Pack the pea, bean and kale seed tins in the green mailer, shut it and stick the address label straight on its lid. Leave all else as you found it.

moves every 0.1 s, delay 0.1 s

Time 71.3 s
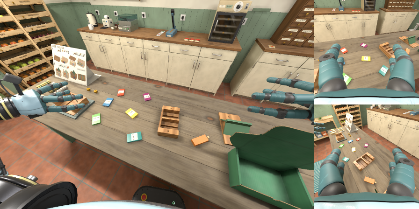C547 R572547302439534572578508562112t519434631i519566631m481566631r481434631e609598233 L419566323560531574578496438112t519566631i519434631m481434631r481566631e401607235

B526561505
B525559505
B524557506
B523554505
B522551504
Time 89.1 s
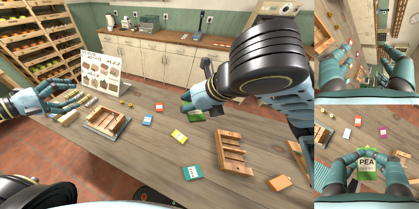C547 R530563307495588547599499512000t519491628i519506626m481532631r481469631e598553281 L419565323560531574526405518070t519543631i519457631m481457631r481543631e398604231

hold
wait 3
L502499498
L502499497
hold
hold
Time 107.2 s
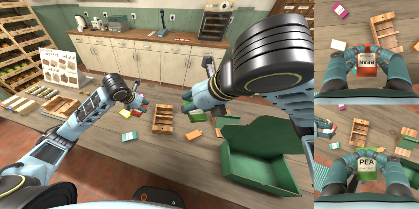C547 R529563307494588547599501512000t519491628i519506626m481532631r481469631e595553282 L476600340518588544592501461009t519514628i519489627m481469631r481532631e406593288

B501502501
B500500500
B499498499
B499497499
B499496500
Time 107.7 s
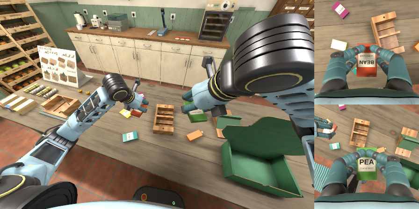C547 R530563306494588547599500512000t519491628i519506626m481532631r481469631e598553281 L477600339518588543592500461009t519514628i519489627m481469631r481532631e409593287

B498496500
B498496499
B498495499
B498494499
B497494499
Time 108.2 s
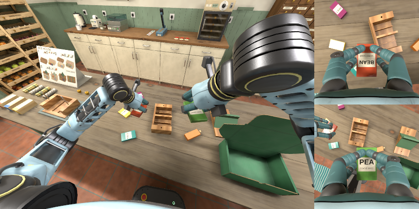C547 R530563306494588546599500512000t519491628i519506626m481532631r481469631e598553280 L477600339518588543592500461009t519514628i519489627m481469631r481532631e410593286

B497494498
B497494498
B497493499
B497492499
B497492498
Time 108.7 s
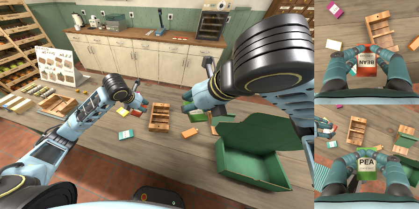C547 R530563306494588546599500512000t519491628i519506626m481532631r481469631e598553280 L477600339518588543592500461009t519514628i519489627m481469631r481532631e410593286

B497492498
B496492498
B496491498
B496491498
B496491498
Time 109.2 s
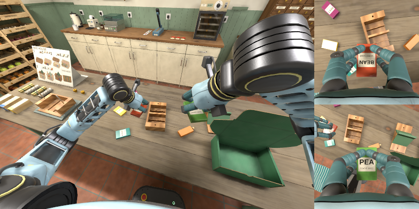C547 R530563306494588546599500512000t519491628i519506626m481532631r481469631e598553280 L477600339518588543592500461009t519514628i519489627m481469631r481532631e410593287

B496491498
B496490498
B496490498
B496490498
B495490498
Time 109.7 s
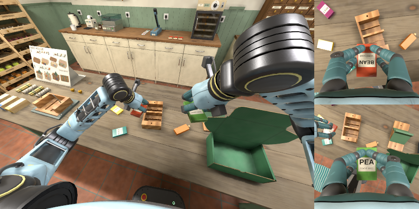C547 R530563306494588546599500512000t519491628i519506626m481532631r481469631e597553281 L477600339518588543592500461009t519514628i519489627m481469631r481532631e409593287

B495490498
B496490498
B496490498
B496490498
B496491498
